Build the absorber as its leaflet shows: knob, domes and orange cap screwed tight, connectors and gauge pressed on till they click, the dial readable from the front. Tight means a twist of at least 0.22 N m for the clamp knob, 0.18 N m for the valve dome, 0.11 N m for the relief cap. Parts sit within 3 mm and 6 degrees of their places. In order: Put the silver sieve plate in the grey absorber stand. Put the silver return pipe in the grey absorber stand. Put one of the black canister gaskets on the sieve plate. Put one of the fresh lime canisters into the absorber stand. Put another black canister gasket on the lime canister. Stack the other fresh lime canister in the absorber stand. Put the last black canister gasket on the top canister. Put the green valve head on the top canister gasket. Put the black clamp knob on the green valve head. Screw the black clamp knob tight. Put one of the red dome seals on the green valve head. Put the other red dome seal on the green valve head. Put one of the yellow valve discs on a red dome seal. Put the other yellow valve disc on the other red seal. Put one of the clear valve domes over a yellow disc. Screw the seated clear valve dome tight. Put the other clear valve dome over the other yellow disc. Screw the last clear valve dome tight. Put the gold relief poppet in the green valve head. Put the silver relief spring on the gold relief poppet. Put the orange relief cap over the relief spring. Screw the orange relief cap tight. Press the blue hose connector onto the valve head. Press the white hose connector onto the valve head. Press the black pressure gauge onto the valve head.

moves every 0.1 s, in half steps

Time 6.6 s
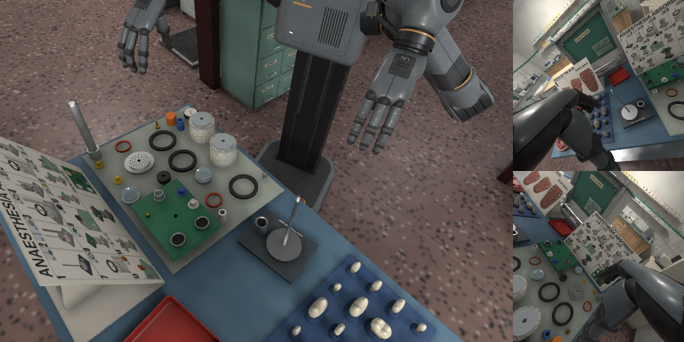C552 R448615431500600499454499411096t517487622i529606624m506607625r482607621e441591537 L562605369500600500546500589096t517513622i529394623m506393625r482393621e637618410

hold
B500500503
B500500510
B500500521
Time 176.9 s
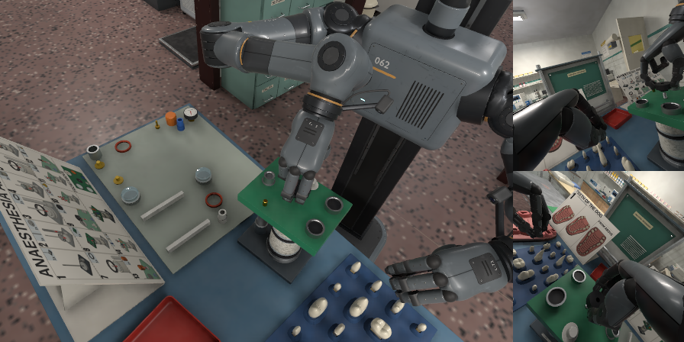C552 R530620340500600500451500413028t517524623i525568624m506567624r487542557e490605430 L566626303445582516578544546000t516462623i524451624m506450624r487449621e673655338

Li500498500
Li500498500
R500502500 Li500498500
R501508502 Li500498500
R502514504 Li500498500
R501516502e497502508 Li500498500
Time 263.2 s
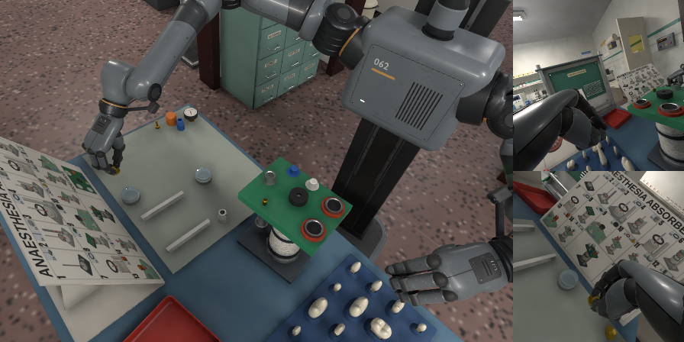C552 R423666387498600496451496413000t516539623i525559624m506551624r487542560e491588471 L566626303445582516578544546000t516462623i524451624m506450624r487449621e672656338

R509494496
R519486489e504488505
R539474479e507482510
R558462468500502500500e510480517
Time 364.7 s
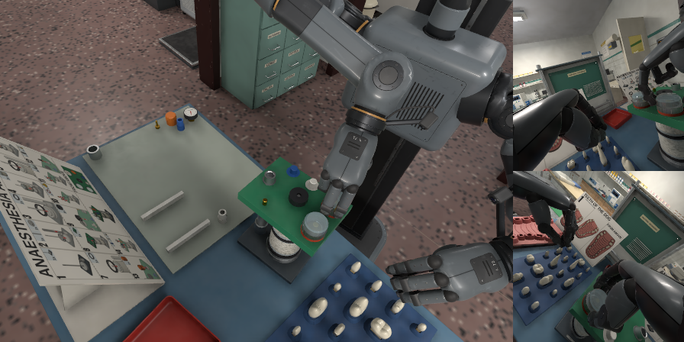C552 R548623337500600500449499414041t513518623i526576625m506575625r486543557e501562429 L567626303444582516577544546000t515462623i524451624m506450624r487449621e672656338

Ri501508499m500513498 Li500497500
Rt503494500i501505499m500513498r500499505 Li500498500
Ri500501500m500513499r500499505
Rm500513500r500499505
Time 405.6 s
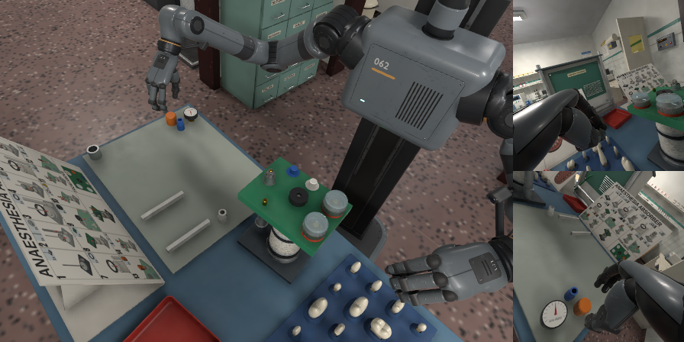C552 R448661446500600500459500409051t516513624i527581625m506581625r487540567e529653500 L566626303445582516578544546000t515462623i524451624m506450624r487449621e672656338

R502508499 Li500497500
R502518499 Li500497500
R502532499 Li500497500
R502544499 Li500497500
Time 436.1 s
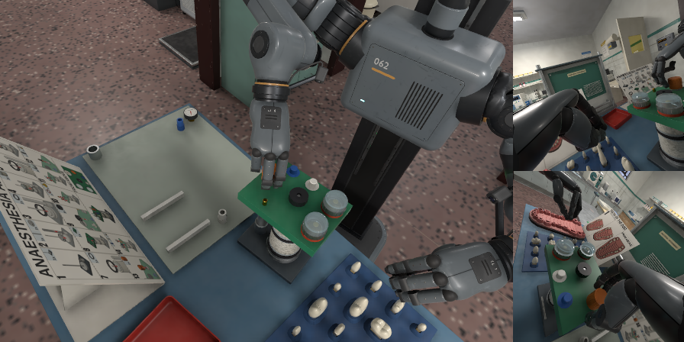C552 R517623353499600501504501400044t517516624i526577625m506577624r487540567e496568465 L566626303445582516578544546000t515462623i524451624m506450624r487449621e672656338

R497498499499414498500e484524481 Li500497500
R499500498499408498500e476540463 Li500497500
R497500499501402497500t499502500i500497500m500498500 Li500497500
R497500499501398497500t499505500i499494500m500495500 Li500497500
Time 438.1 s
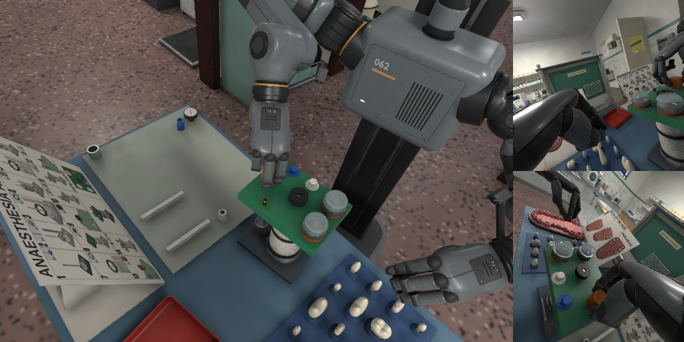C552 R517623352500600501487501401023t517527623i525566625m506568625r487540561e495570464 L566626303445582516577544546000t515462623i524451624m506450624r487449621e672656338

R499500503499600503500 Li500497500
R499500503500604500500i499489497r500501498e504472429 Li500497500
R499500503501606502500 Li500497500
R497500504501608502500e522464401 Li500497500
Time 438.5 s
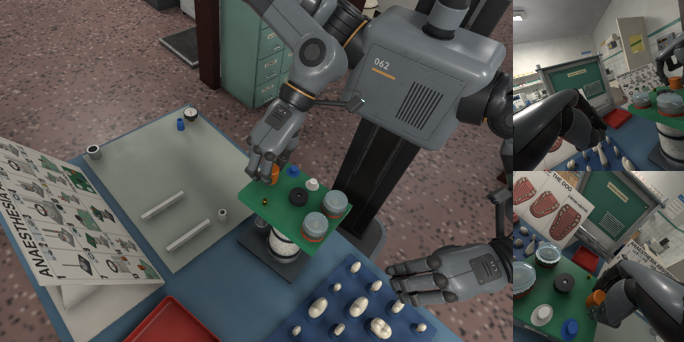C552 R517623352501600500422501438023t517527623i525566625m506568625r487541558e495565450 L566626303445582516578544546000t515462623i524451624m506450624r487449621e672655338

R497500504501608502500r500501499 Li500497500
R497500504504608503500t500508498i499492498m500495498 Li500497500
R497500504504608503500t500503499i500497499m500499499e547468407 Li500497500
R498500505503598501500t499500500i500501500m500501500r500499501e567448426 Li500497500
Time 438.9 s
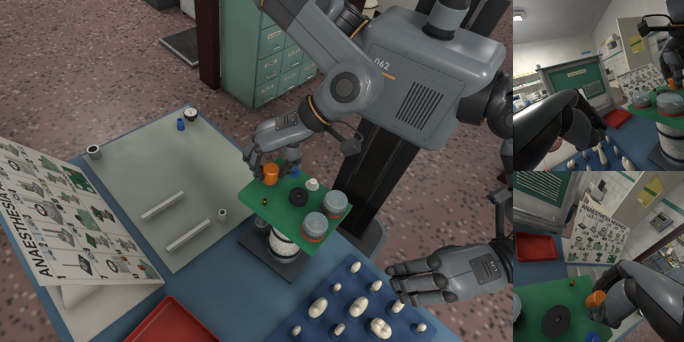C552 R517623352501600499400501504024t517526623i525565625m506567624r487542557e503559430 L566626303445582516578544546000t515462623i524451624m506450624r487449621e672656338

R501500506503560501500t500500499i500503500m500503500e554454459 Li500497500
Rt500499500i500503500e527474487 Li500497500
R500500504500502500500i500503500m500503500 Li500497500
R499502503500494500500t500495500i501506499m500506500r500500501e510488502 Li500497500
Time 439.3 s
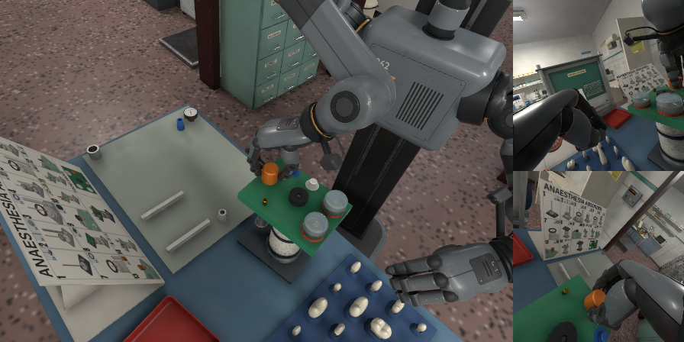C552 R517623352500600500408500540029t517524623i526569625m506570624r487541558e510552425 L566626303445582516578544546000t515462623i524451624m506450624r487449621e672656338

R500500500500458500500t500491500i501510499m500508500r500500504e495490531 Li500498500
R502498499500418500500t499490500i501508500m500505501r500499506
R501500502500398500500t499496500i500504500m500502500r500499506
R500500504497394499500r500500504 Li500497500
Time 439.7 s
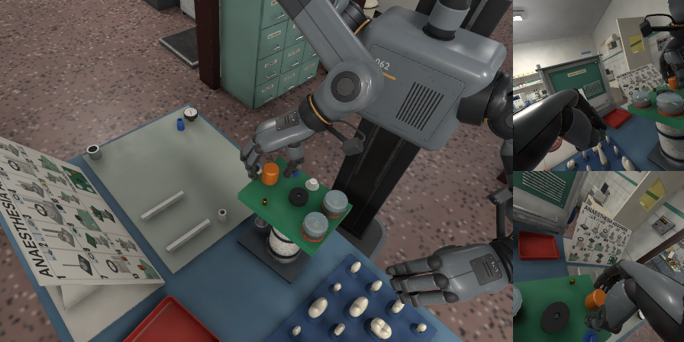C552 R517623352500600501400500500046t517515623i526578625m506577625r487540563e506553435 L566626303445582516577544546000t515462623i524451624m506450624r487449621e672656338

R502500504497394499500t500502500i500499500 Li500497500
R503498501499394498500r500500501 Li500497500
R503498501499392498500r500500501 Li500497500
R501498502497394499500e485538585 Li500497500
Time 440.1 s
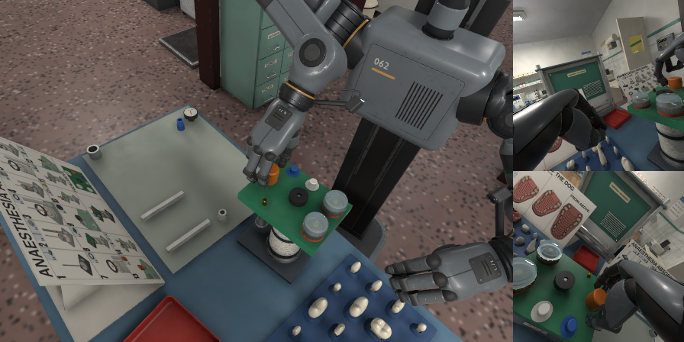C552 R517623353500600501430501429044t517516623i526577625m506576624r487540566e498562456 L566626303445582516578544546000t515462623i524451624m506450624r487449621e672656338

R497498504497400499500 Li500497500
R496500502497406499500 Li500497500
R497500499497410499500 Li500497500
R497498499499412498500 Li500497500
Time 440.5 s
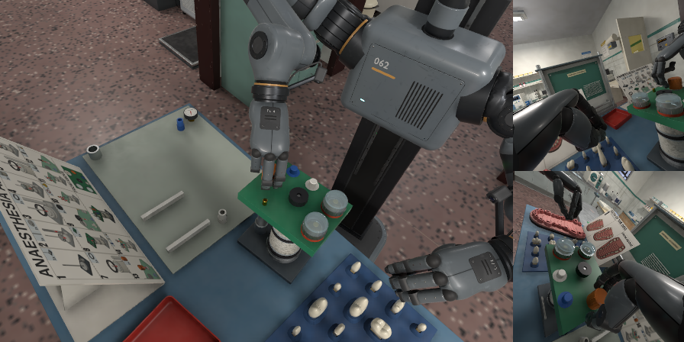C552 R517624353499600501496501400044t517517623i526577625m506576624r487540566e496567465 L566625303445582516578544546000t515462623i524451624m506450624r487449621e672656338

R497498499500414500500e485524478 Li500497500
R499498498499408498500e477538460 Li500497500
R497500499501402497500t500503500i500496500m500497500 Li500497500
R497500499501398497500t500505500i499495500m500496500 Li500497500
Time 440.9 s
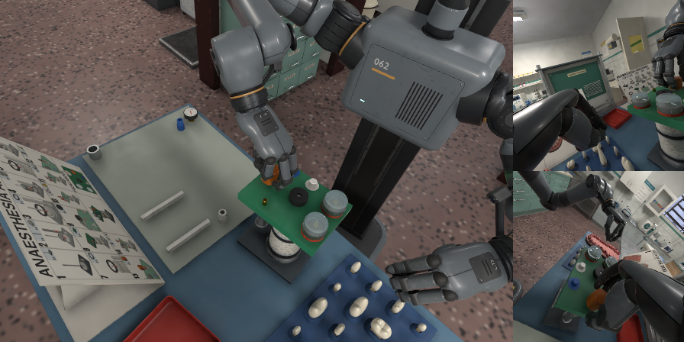C552 R517624353499600500567501426043t517517623i526576625m506576624r487540566e492573457 L566626303445582516578544546000t515462623i524451624m506450624r487449621e672656338

R499498498501404497500i499495500m500496500 Li500497500
R502498499501442497500t500504500i499494500m500496500 Li500497500
Rt500504500i499494500m500496500 Li500497500
Rt500504500i499494500m500496500 Li500498500
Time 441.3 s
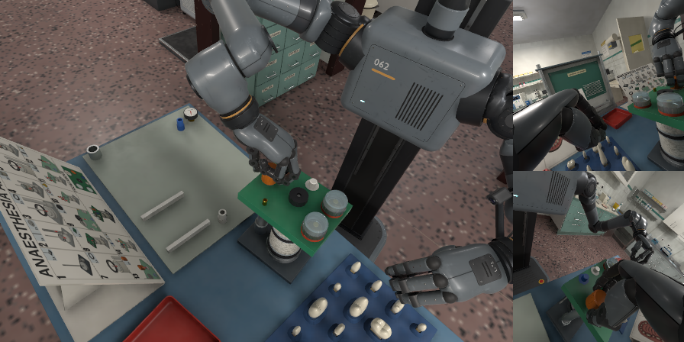C552 R517623353500600500593500463031t517522624i526569625m506571624r487540566e491577446 L566626303445582516578544546000t515462623i524451624m506450624r487449621e672656338

R501498502500500500500t500504500i499494500m500496500
R500500500t500504500i500499500m500501500
Rt500504500 Li500497500
R498500501500516500500t500502500i500496499m500499500e503490516 Li500497500
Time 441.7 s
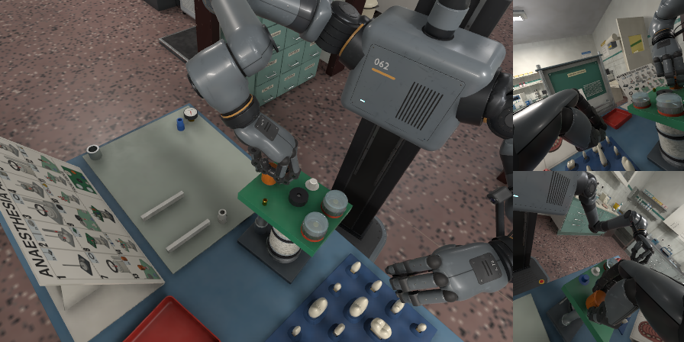C552 R517623353500600500593500463027t517526624i525567625m506570624r487540566e491577446 L566626303445582516578544546000t515462623i524451624m506450624r487449621e672656338

R500500500500550500500t500506498i499493498m500495499r500500499 Li500497500
R500500500500574500500t501510497i499490497m500493498r500500497 Li500497500
R501500502498582501500t501511497 Li500497500
R498500501498586501500t502511497i499491498m500494498r500500497e516476561 Li500497500
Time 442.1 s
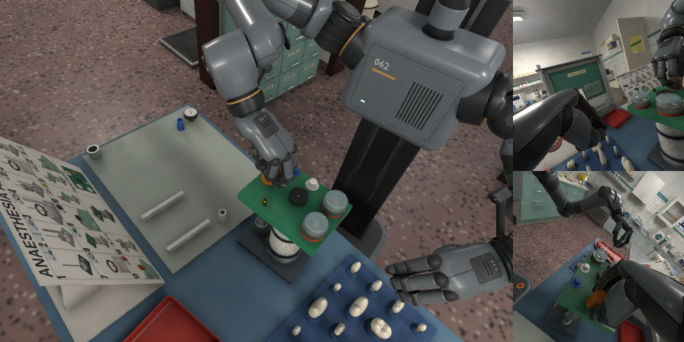C552 R517623353500600501566501424024t516527623i525566625m506569624r487540564e492573457 L566626303445582516577544546000t515462623i524451624m506450624r487449621e672656338

R498500501500586500500r500500497 Li500497500
R498498501500584500500r500500497 Li500497500
R498500501498584501500i499490497r500500497 Li500497500
R498498501498570501500 Li500497500
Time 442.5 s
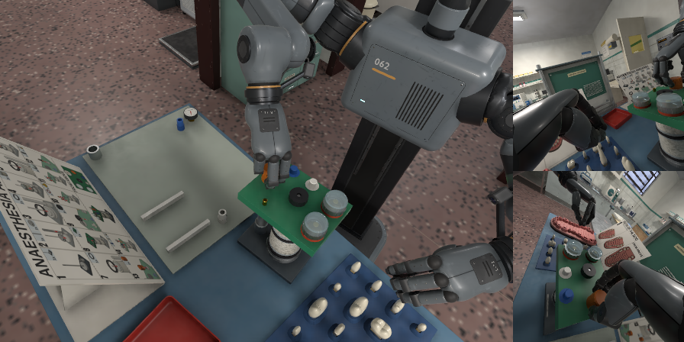C552 R517624353500600501508501400024t516527623i525566625m506569624r487540561e495570465 L567626303445582516577544546000t515462623i524451624m506450624r487449621e672656338

R498498501498536501500r500501497 Li500497500
Li500497500
Li500497500
Rt505511498i499492498r500501498 Li500497500
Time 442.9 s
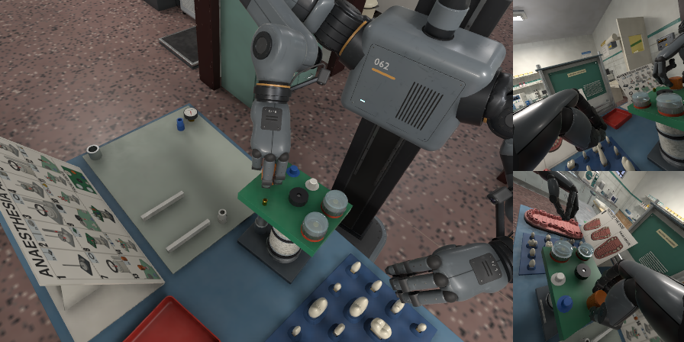C552 R518624352500600500492500400024t515527623i525565625m506569624r487541558e495570465 L566626303445582516577544546000t515462623i524451624m506450624r487449621e672656338

R496498502500514500500t505517496i499489497m500491497r500501499 Li500497500
R496498502500540500500t506523493i499486496m500488496r500501499 Li500498500
R496498502501546502500t506524492i499485495r500501500e502488486
R496498502501528502500
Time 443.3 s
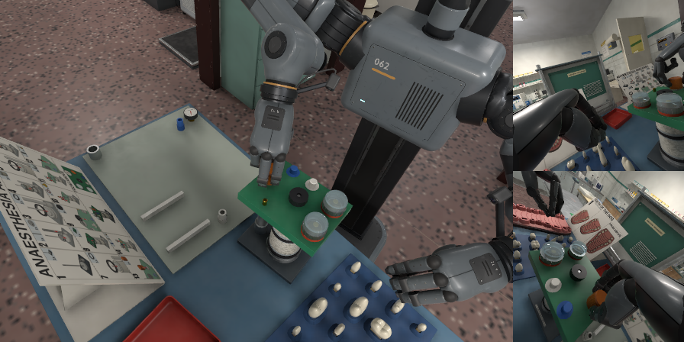C552 R518623352500600500475500403023t515528623i525565625m506569624r487542557e495568463 L566626303445582516578544546000t515462623i524451624m506450624r487449621e672656338

Li500497500
Li500497500
Li500497500
R495498503500508500500 Li500497500
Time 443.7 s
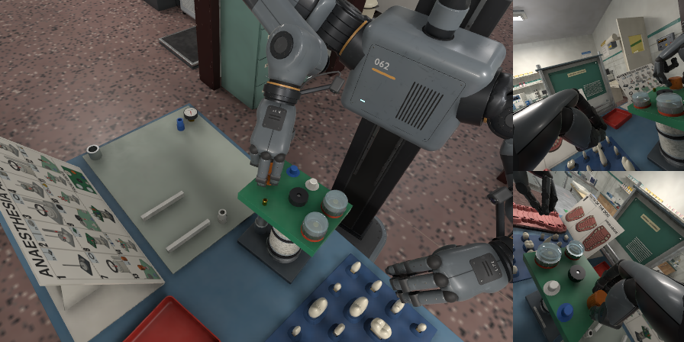C552 R518623352500600500469500405023t514528623i525565625m506569624r486543557e495568462 L566626303445582516577544546000t515462623i524451624m506450624r487449621e672656338

R495498503500524500500 Li500497500
R495498503501528502500t508523492m500487495 Li500497500
R493498503501518502500 Li500497500
Li500497500
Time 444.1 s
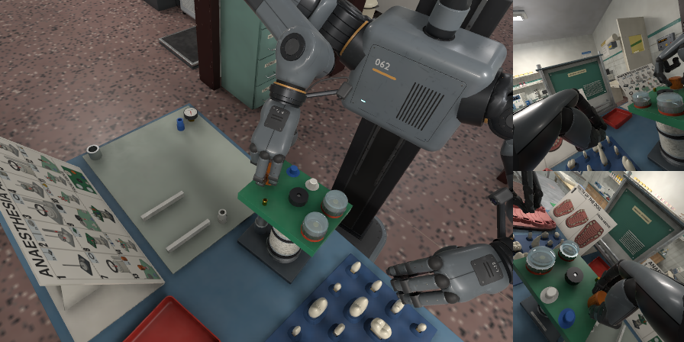C552 R518623352500600500456500410021t516529623i525563624m506569624r486543557e495567460 L567626303445582516577544546000t515462623i524451624m506450624r487449621e672656338

R492498506 Li500497500
Li500497500
Rt503512497i499493498m500492498 Li500497500
Rt500501500i500499500m500499500 Li500497500
Rt500499500i500501500m500501500 Li500497500
Rt500499500i500501500m500501500 Li500497500
Rt500498500i500502500m500501500 Li500497500
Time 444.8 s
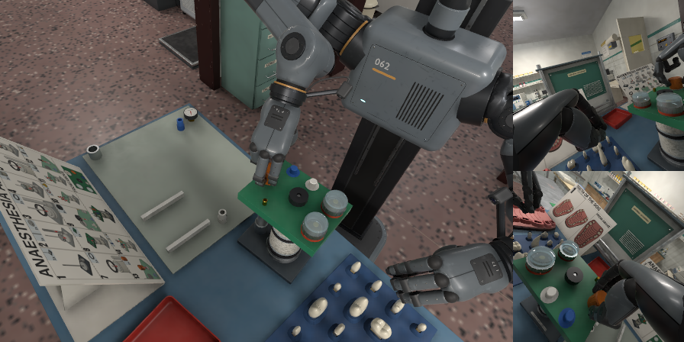C552 R518623352500600500456500410025t517527623i525566625m506571625r486543557e495567460 L567626303445582516577544546000t515462623i524451624m506450624r487449621e672656338

Rt500497500i500502500m500502500 Li500498500
Rt500491500i501510499m500508499r500499503
Rt500491500i501511499r500499505 Li500497500
Ri501511499m500504500r500499505 Li500497500
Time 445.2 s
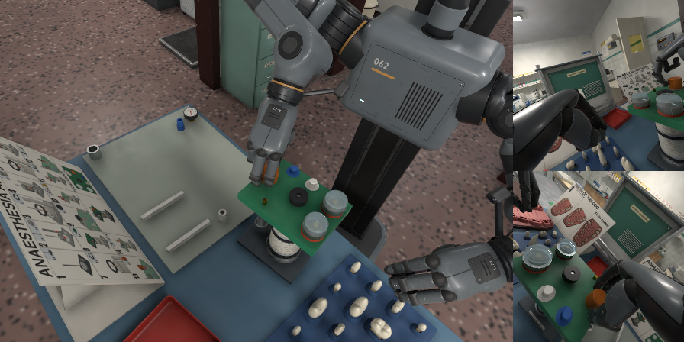C552 R517623353500600500455500411035t517522623i526572625m506576625r487542558e495567461 L566626303445582516578544546000t515462623i524451624m506450624r487449621e672656338

Ri500504500r500499505 Li500497500
R502494499i500499500r500499505 L502500499i500497500
R502484499t500499501m500499500r500499504 Li500497500
R500468500500498500500t500503501i500496501m500495500 Li500497500
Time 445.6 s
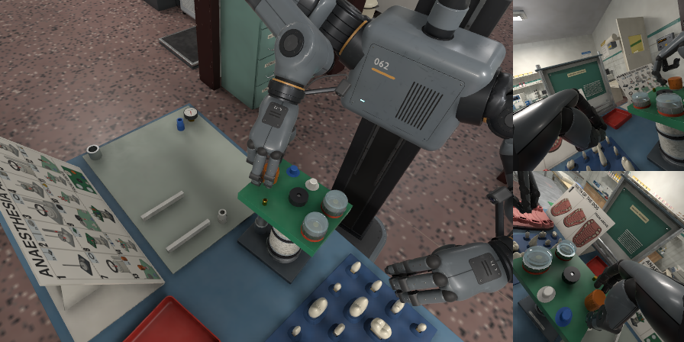C552 R517622353500600500455500411044t517517623i526578624m506578625r487541565e496567461 L566626303445582516578544546000t515462623i524451624m506450624r487449621e672656338

R497452504500492500500i500496501 Li500497500
R494454510500484500500t500501500i500500501m500499500r500500501 Li500497500
R490476516500474500500t501506499i500497499m500497499r500500499 Li500497500
R486494518500468500500t500501500m500499500r500500501 L498500501i500497500
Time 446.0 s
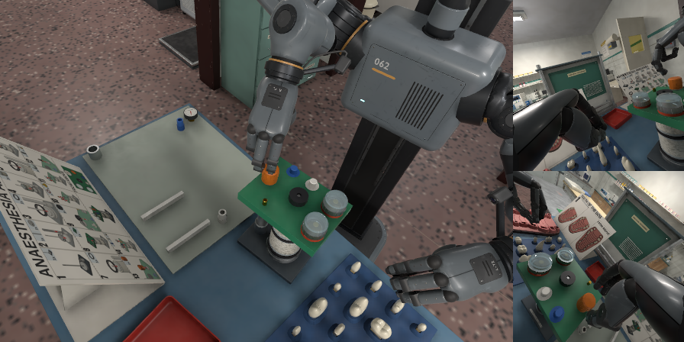C552 R516614354500600500463500407039t517519624i526576625m506574625r487540566e497567465 L566626303445582516577544546000t515462623i524451624m506450624r487449621e672656338

R484500518500464500500i500498500m500499500 Li500497500
R485502520500462500500r500500501 Li500497500
R487502519500464500500 Li500498500
R487502519502464499500
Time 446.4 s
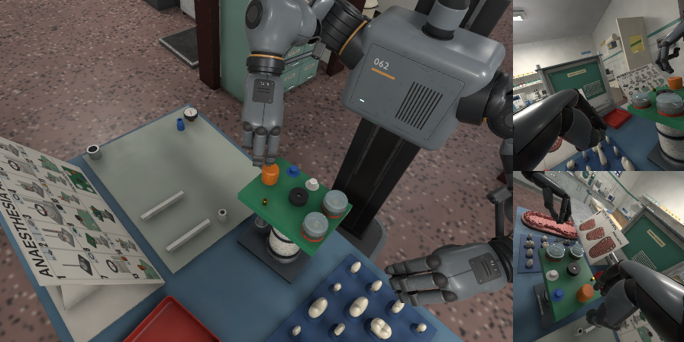C552 R513614359500600500493500400036t517521624i526574625m506573625r487540567e497570472 L566626303445582516578544546000t515462623i524451624m506450624r487449621e672656338

R486500518500464500500e506502517
R486502518500464500500 Li500497500
R487502519500464500500 Li500497500
R486502518502468499500 Li500497500
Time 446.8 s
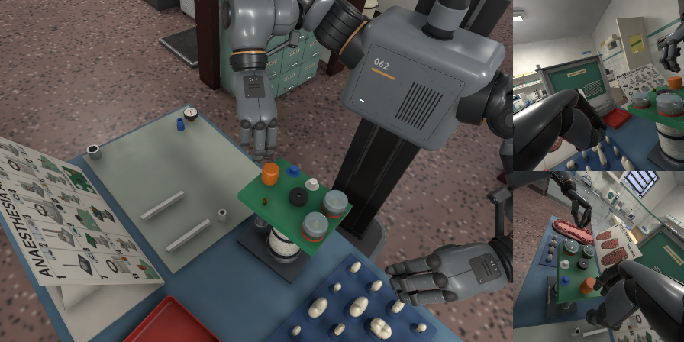C552 R511614362500600500517500401036t517521624i526573625m506573625r487540567e498571475 L566626303445582516578544546000t515462623i524451624m506450624r487449621e672656338

R491500513500474500500 Li500497500
R495500509500482500500 Li500497500
R497500504 Li500497500
Li500497500
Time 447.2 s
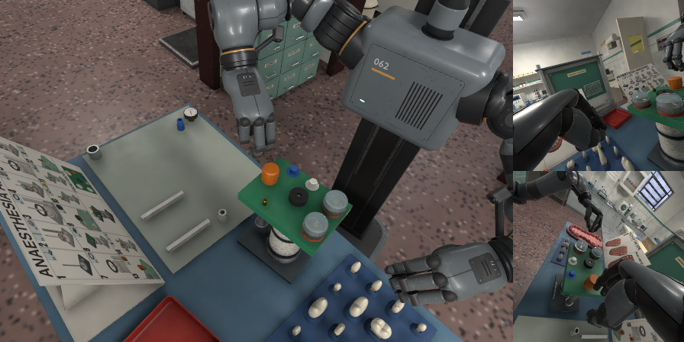C552 R509615365500600500534500406036t517521624i526573625m506573625r487540567e498571476 L566626303445582516578544546000t515462623i524451624m506450624r487449621e672656338

Li500497500
Li500497500
Li500497500
Li500497500
Li500497500
Re495512503 Li500497500
Re490522498 Li500497500
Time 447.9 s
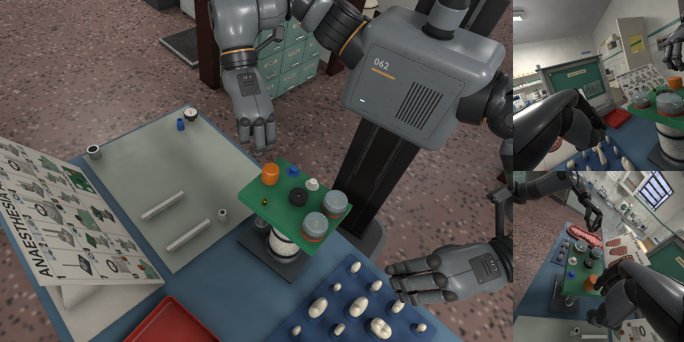C552 R509614365500600500533500406036t517521624i526573625m506573625r487540567e497572476 L566626303445582516578544546000t515462623i524451624m506450624r487449621e672656338

Re490522498 Li500498500
Re490524498
Re488530497 Li500497500
Re488530497 Li500497500
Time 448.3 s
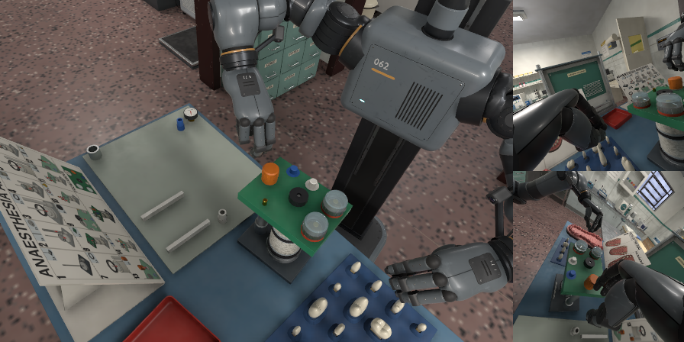C552 R509615365500600500533500406036t517521624i526573625m506573625r487540567e495578475 L566626303445582516578544546000t515462623i524451624m506450624r487449621e672656338

Re489528496 Li500497500
Re489530496 Li500497500
Re488536493 Li500497500
Re487540491 Li500497500
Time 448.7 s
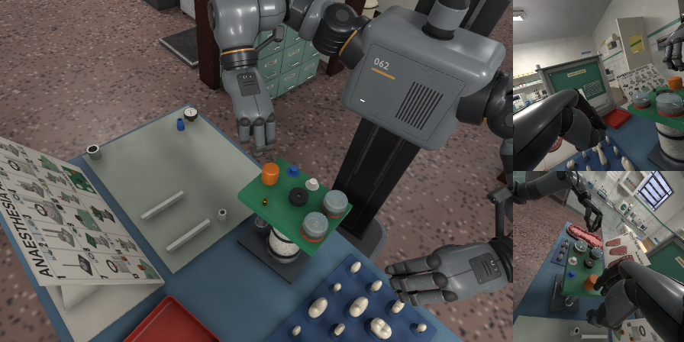C552 R509615365500600500533500406036t517521624i526573625m506573625r487540567e493585474 L566626303445582516578544546000t515462623i524451624m506450624r487449621e672656338

Re487544491 Li500497500
Re486550484 Li500497500
Re486556480 Li500497500
Re487566477 Li500497500
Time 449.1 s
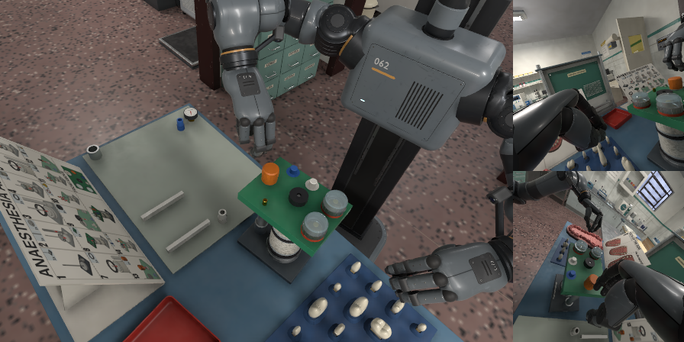C552 R509615365500600500533500406036t517521624i526573625m506573625r487540567e490595471 L566626303445582516578544546000t515462623i524451624m506450624r487449621e672656338

R500498500e490572469 Li500497500e499500498
Re492578460 Li500498500
Re497580455 L500498500
Re502580453 Li500497500
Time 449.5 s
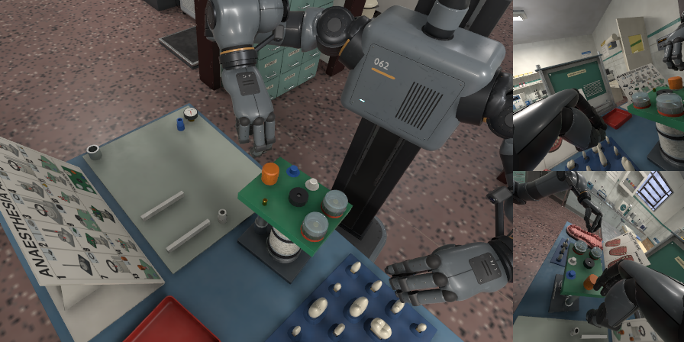C552 R509614365500600500533500406036t517521624i526573625m506573625r487540567e488612463 L566626303445582516578544546000t515462623i524451624m506450624r487449621e672656338

R500500500e507576450 Li500497500
Re507548463 Li500497500
Li500497500
Li500497500
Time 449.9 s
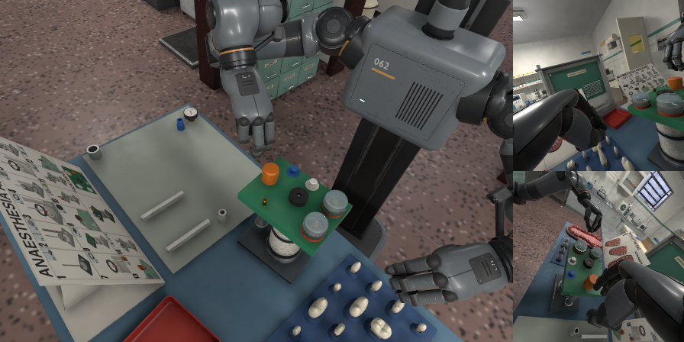C552 R509615365500600500534500406036t517521624i526573625m506573625r487540567e489623456 L566626303445582516578544546000t515462623i524451624m506450624r487449621e672655338

Li500497500
Li500497500
R500496500 Li500497500
R500486500 Li500497500
